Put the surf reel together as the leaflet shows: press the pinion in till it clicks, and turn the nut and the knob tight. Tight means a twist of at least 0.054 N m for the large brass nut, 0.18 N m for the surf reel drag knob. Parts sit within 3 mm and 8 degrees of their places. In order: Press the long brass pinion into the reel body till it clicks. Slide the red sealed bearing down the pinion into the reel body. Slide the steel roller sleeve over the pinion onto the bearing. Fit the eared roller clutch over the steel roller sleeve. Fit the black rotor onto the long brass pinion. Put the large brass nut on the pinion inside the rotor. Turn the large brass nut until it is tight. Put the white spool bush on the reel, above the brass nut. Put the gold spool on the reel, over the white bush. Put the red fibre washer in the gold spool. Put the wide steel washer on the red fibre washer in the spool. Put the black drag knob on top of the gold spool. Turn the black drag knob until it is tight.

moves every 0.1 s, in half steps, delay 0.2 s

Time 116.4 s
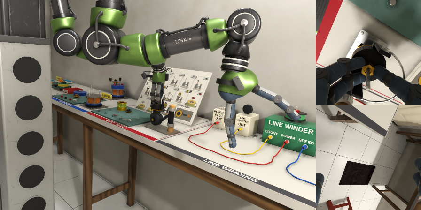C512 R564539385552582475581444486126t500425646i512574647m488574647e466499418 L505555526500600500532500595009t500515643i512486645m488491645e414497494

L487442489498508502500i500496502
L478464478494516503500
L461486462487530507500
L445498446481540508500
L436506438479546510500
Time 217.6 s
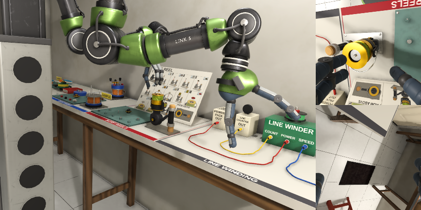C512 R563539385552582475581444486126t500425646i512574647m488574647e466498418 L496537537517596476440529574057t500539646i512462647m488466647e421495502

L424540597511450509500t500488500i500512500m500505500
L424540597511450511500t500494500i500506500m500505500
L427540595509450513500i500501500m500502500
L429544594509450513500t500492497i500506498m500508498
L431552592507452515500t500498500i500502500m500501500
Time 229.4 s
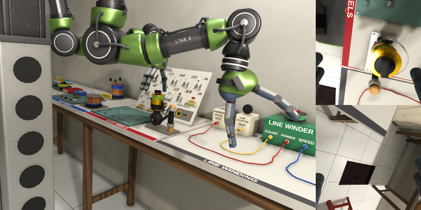C512 R563539385552582475581444486126t500425646i512574647m488574647e466498418 L500539520492599490563513577126t500572646i512426647m488427647e410498494

L477494466
L481498468
L485500470
L486500475
L484500478t500496502
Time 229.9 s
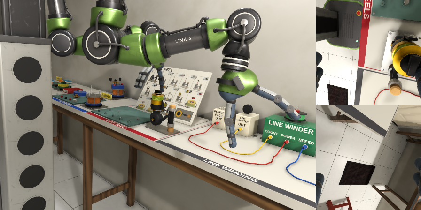C512 R563539385552582475581444486126t500425646i512574647m488574647e466498418 L496538513486598484566521573126t500578644i512426647m488426647e408498494

L479500486t500494503
L477500492
L474500501t500493503
L473500507t500494502
L476500516t500495502
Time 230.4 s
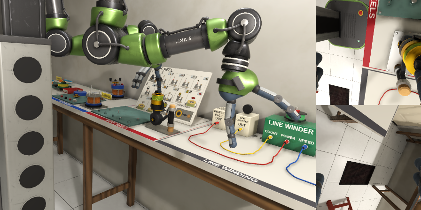C512 R563539385552582475581444486126t500425646i512574647m488574647e466498418 L493538509486598484566521572126t500577645i512426647m488426647e405498493

L480502522
L485502527t500501500
L491502527
L499502526t500504498
L506502525t500504498
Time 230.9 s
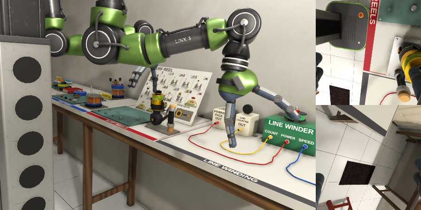C512 R563539385552582475581444486126t500425646i512574647m488574647e466498418 L489538512486598484566521572126t500570648i512426647m488426647e402499492

L512502521t500507497
L517502516t500510496
L521502508t500512495
L522502500t500511496
L523500490t500510496
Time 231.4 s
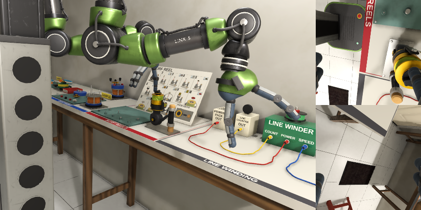C512 R563539385552582476581444486126t500425646i512574647m488574647e466498418 L490538516486598484566521573126t500570647i512426647m488426647e404499493

L522500482
L516500477
L508500475t500499500
L501498474t500497501
L494498475t500495502
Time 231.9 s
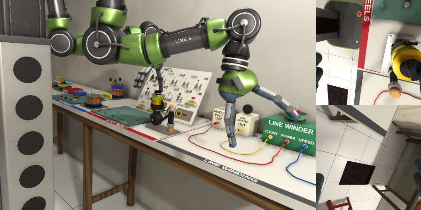C512 R563539385552582475581444486126t500425646i512574647m488574647e466498418 L495538514486598484565521573126t500582642i512426647m488426647e408498494

L488498481t500494503
L483500484t500493504
L479500490t500491504
L474500498t500490504
L473502505t500490504
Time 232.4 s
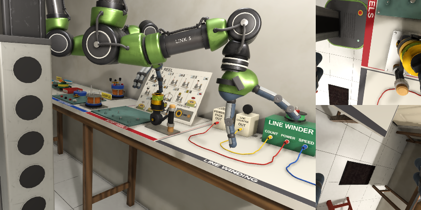C512 R563539385552582475581444486126t500425646i512574647m488574647e466498418 L494538510486598484566521573126t500582642i512426647m488426647e406498493

L473502513
L478500520t500496502
L482500524t500499501
L491500527t500501500
L497502528t500503499
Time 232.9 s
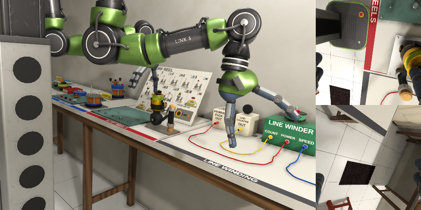C512 R563539385552582475581444486126t500425646i512574647m488574647e466498418 L489538511486598484566521572126t500570647i512426647m488426647e402499492

L506502525t500504498
L510502521t500506498
L515502515t500509497
L519502508t500511496
L522502500t500510496
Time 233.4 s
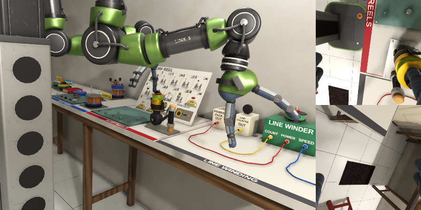C512 R563539385552582476581444486126t500425646i512574647m488574647e466498418 L490538516486598484566521572125t500568648i512426647m488426647e403499493

L523500492t500509496
L522500484t500507496
L516500477
L511500473t500500499
L503498472t500498501
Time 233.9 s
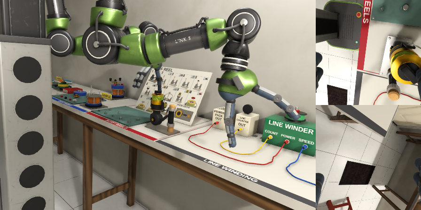C512 R563539385552582475581444486126t500425646i512574647m488574647e466498418 L494538515486598484565521573126t500580643i512426647m488426647e407498494

L495498473t500496502
L488498477t500494503
L484500482t500493504
L479500488t500491504
L474500496t500490505
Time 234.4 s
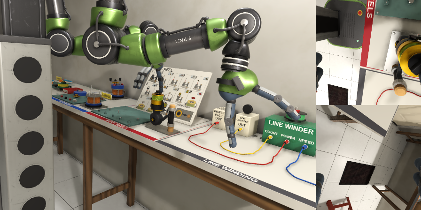C512 R563539385552582475581444486126t500425646i512574647m488574647e466498418 L495538511486598484565521573126t500582642i512426647m488426647e407498493

L472500501t500490505
L473502511t500491504
L476502518t500494502
L482502524t500498500
L487502527t500501499
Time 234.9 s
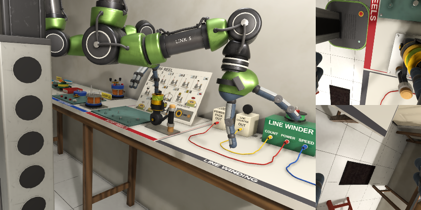C512 R563539385552582475581444486126t500425646i512574647m488574647e466498418 L491538509486598484566521572126t500572647i512426647m488426647e403499492

L496502526t500503499
L502500524t500504499
L510500521t500505498
L514502517t500508497
L519502510t500510496
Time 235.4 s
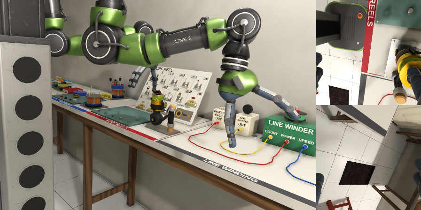C512 R563539385552582476581444486126t500425646i512574647m488574647e466498418 L489538515486598484566521572124t500567648i512426647m488426647e402499493

L522502502t500510496
L523500492t500510496
L522500484
L518500478t500506497
L512500475t500502499
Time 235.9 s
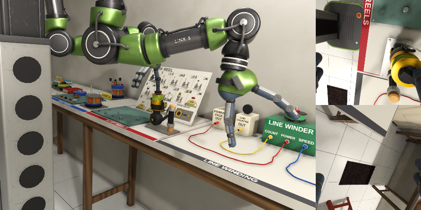C512 R563539385552582475581444486126t500425646i512574647m488574647e466498418 L493538516486598484565521573126t500577645i512426647m488426647e406498493

L504498474t500499501
L497498474t500496502
L490498475t500494503
L484500480t500493503
L479500488t500492504
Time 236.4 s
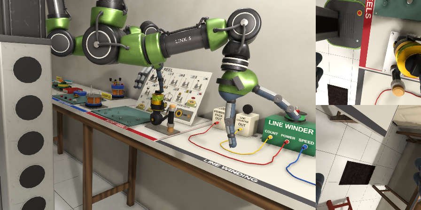C512 R563539385552582475581444486126t500425646i512574647m488574647e466498418 L495538511486598484565521573126t500582642i512426647m488426647e407498493

L475500494t500491504
L474500501t500490504
L473500509t500491503
L479500512t500494502
hold
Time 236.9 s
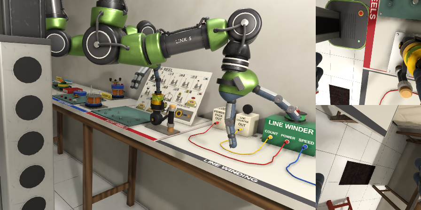C512 R564539385552582475581444486126t500425646i512574647m488574647e466498418 L492538509486598484566521572126t500574646i512426647m488426647e404499492

Lt500501500
Lt500502499
Lt500504499
Lt500505499
L496500504t500506498
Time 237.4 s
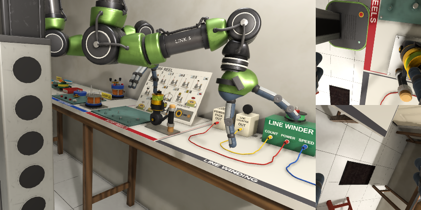C512 R563539385552582475581444486126t500425646i512574647m488574647e466498418 L490538510486598484566521572126t500569647i512426647m488426647e402499492

L493500511t500506498
L492502519t500507497
L494500524
L498500526t500506497
L506500525t500507497
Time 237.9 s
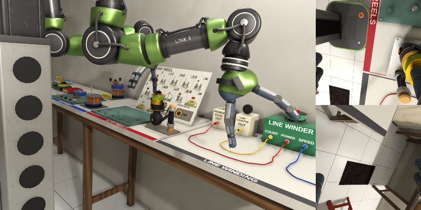C512 R563539385552582475581444486126t500425646i512574647m488574647e466498418 L489538512486598484566521572126t500572647i512426647m488426647e402499492

L512500523t500508496
L519500516t500509496
L521500508t500508496
L522500498t500507497
L521500488t500505497
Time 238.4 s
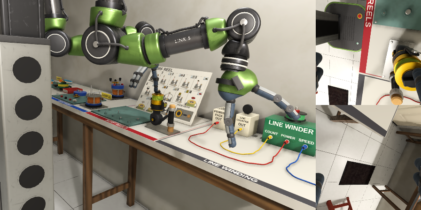C512 R563539385552582475581444486126t500425646i512574647m488574647e466498418 L490539516486598484565521573126t500575645i512426647m488426647e404499493

L520500482t500504498
L516498477t500502499
L512498481t500499500
Lt500497501
Lt500495503
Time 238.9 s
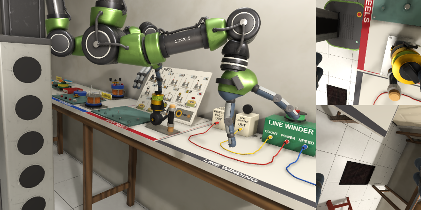C512 R563539385552582475581444486126t500425646i512574647m488574647e466498418 L494539515486598484564521574126t500582642i512426647m488426647e407498494

Lt500494503
Lt500492504
Lt500491504
L501500490t500490505
L501504488t500489505
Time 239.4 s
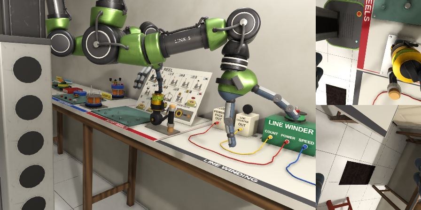C512 R563539385552582475581444486126t500425646i512574647m488574647e466498418 L494539514486598485564521574126t500582642i512426647m488426647e408498493

L499506486t500488505
L498506482t500487505
L498504478t500486506
L498504478t500485506
L496504480t500483507
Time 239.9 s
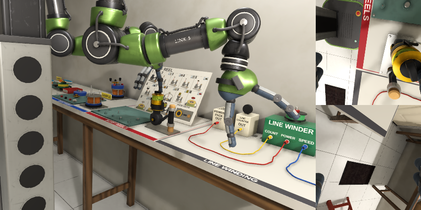C512 R563539385552582475581444486126t500425646i512574647m488574647e466498418 L494539514487598485564519574126t500581643i512426647m488426647e407498493

Lt500482507
Lt500480508
Lt500479508
Lt500477508
Lt500476509
Lt500475509
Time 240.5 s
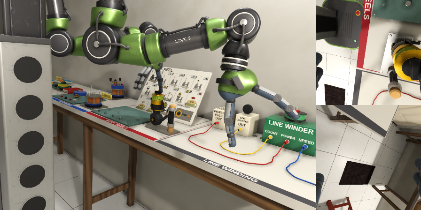C512 R563539385552582475581444486126t500425646i512574647m488574647e466498418 L495539513488598486564519575126t500582642i512426647m488426647e406498493

Lt500474509
Lt500473509
L492504479t500472509
L490504475t500471509
L490504475t500470509
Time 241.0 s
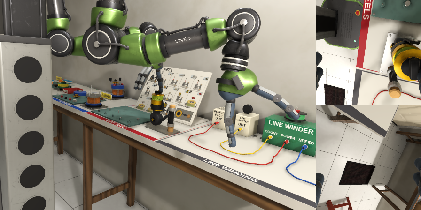C512 R563539385552582475581444486126t500425646i512574647m488574647e466498418 L495539513488598486564519575126t500580643i512426647m488426647e406498493

L488504475t500469509
Lt500468510
Lt500467510
Lt500465510
Lt500464510
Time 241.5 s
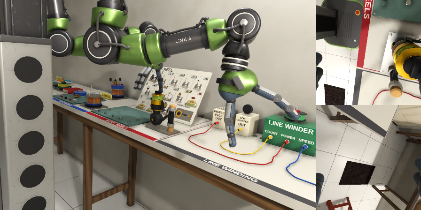C512 R563539385552582475581444486126t500425646i512574647m488574647e466498418 L495539512488598486564518574126t500581643i512426647m488426647e406498493

Lt500462510
hold
Lt500462510
Lt500462510
L484504476t500461510
L482504476
L480504474
hold
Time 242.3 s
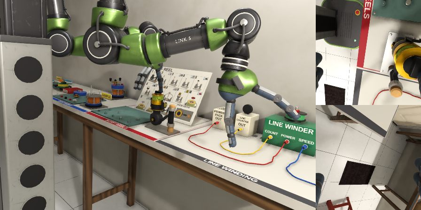C512 R563539385552582475581444486126t500425646i512574647m488574647e466498418 L495539512488598486564518574126t500580643i512426647m488426647e406498493

Lt500461510
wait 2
L484504478
L486504481
L484504478
L482506478
L480506476
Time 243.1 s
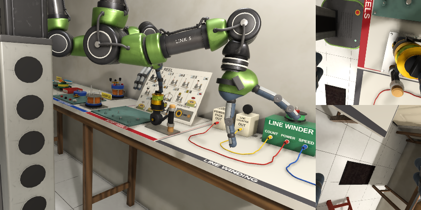C512 R564539385552582475581444486126t500425646i512574647m488574647e466498418 L495539512488598486565518574126t500581643i512426647m488426647e405498493

L478506476
hold
hold
L480504478
hold
hold
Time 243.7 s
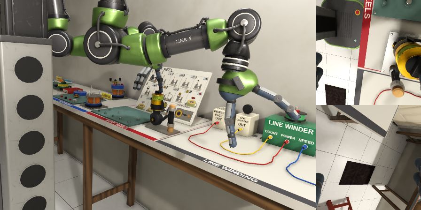C512 R564539385552582475581444486126t500425646i512574647m488574647e466498418 L494539512488598486565518574126t500582642i512426647m488426647e404499493

L491502489
L502498500
L511494511
L515490515
L509480511
L502466502t500473505
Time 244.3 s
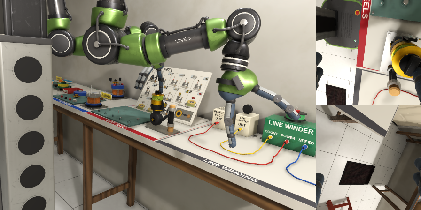C512 R563539385552582475581444486126t500425646i512574647m488574647e466498418 L496539514487598485565519573126t500572647i512426647m488426647e407498493

L494456503504500496500t500479504
L489460513509500491500t500487502
L487468533517500486500t500518496
L488476545520500482500t500526494
L488482545520500484500t500524494
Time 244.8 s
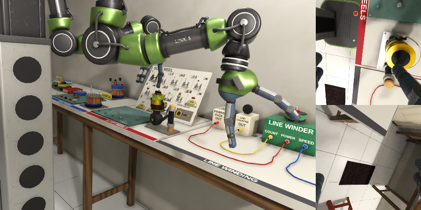C512 R563539384552582476581444486126t500425646i512574647m488574647e466498418 L497532516490599488566516574103t500547653i512426647m488426647e410498494

L491486535515500485500
Lt500506498
L495496508
L496498500502500498500t500501499
hold
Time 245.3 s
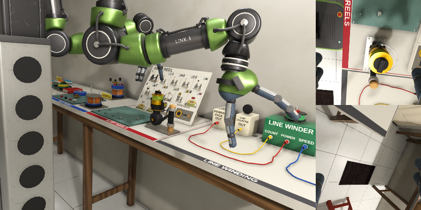C512 R563539385552582475581444486126t500425646i512574647m488574647e466498418 L495529524500600499567501574126t500574646i512426647m488426647e403499493

hold
L487504489496502504500
L474510475491502507500
L456516458487504513500
L445520446485504515500
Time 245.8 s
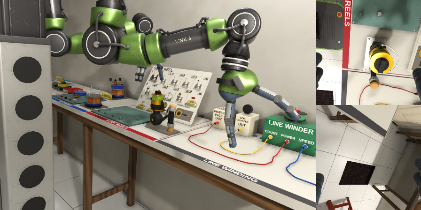C512 R563539385552582475581444486126t500425646i512574647m488574647e466498418 L494529524499600499567502574126t500575645i512426647m488426647e403499493

L441524444482504516500
L447528449485504515500
L461540464487502511500
L474556475491502507500
L487566489
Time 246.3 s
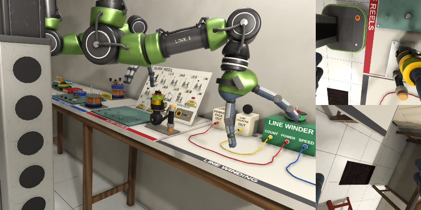C512 R563539385552582475581444486126t500425646i512574647m488574647e466498418 L483534513488599488568517571126t500575645i512426647m488426647e396499491

L492566495
L498552504
L501536508500500500500
L501520514
L500508518
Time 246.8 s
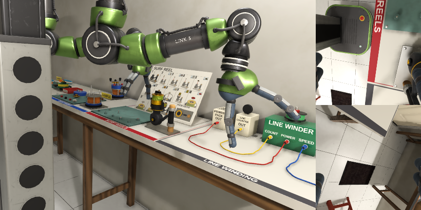C512 R563539385552582475581444486126t500425646i512574647m488574647e466498418 L481547511486598485568521570126t500575645i512426647m488426647e393499491

L498502518
L498498516
L499498512
L499498512
L499500510
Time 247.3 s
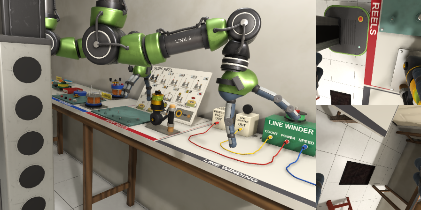C512 R563539385552582475581444486126t500425646i512574647m488574647e466498418 L482549514486598485568521570126t500575645i512426647m488426647e394499491

L499498508
L496494502
L492486495
L493470493
L494450495
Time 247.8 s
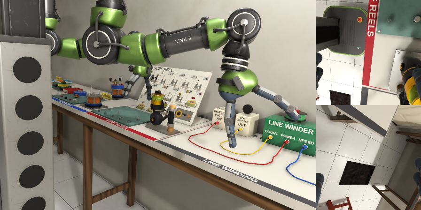C512 R563539385552582475581444486126t500425646i512574647m488574647e466498418 L482549516486598485568521570126t500575645i512426647m488426647e394499491

L498436500
L504432504502500498500
L521440514507498493500
L540448524513496489500
L555458533518496484500
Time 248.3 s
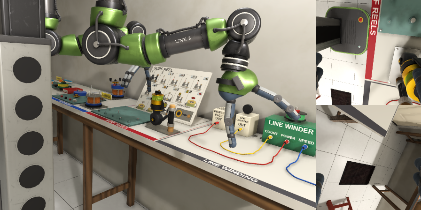C512 R563539385552582475581444486126t500425646i512574647m488574647e466498418 L481539516486598485568520570126t500575645i512426647m488426647e395499491

L559466538520496482500
L549476533518496484500
L536484526513496489500
L519490514509498493500
hold
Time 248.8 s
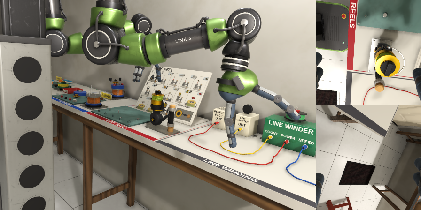C512 R563539385552582475581444486126t500425646i512574647m488574647e466498418 L493529523498600498567503574126t500575645i512426647m488426647e402499493

L500498500
hold
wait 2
L485504489496500504500
L472508475491502507500
L454516457485504513500
